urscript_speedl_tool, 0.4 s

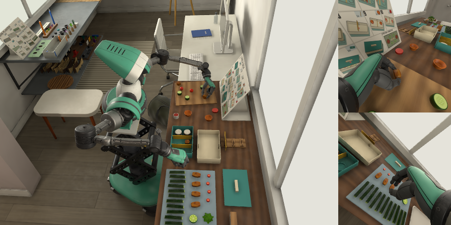R -29 1158 833, 0 100 0, 100 1 9, 13, tips 15 33 125, 24 61 125, 6 61 125, -10 40 66, -21 39 59. L 176 1324 1551, -43 75 -50, -75 1 66, 14, tips 15 -27 124, 15 -67 125, 6 -44 69, -10 -41 61, -21 -40 55. Base. Camera 2214, -5 69 72, 100 7 0

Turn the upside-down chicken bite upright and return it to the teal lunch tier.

speedl(in_tool([0.000, 0.000, 0.000, 0.00, 0.00, 0.00]), a=5) # right
rq_move(220) # right
set_thumb([0.000, 0.000, 0.000]) # right
set_index([0.000, 0.000, 0.000]) # right
set_middle([0.000, 0.000, 0.000]) # right
set_ring([0.000, 0.000, 0.000]) # right
set_little([0.000, 0.000, 0.000]) # right
speedl(in_tool([0.014, 0.000, -0.016, 0.01, -0.17, 0.04]), a=5) # left
rq_move(255) # left
set_thumb([0.000, 0.000, 0.000]) # left
set_index([0.000, 0.000, 0.000]) # left
set_middle([0.000, 0.000, 0.000]) # left
set_ring([0.000, 0.000, 0.000]) # left
set_little([0.000, 0.000, 0.000]) # left
set_base([0.000, 0.000, 0.000])
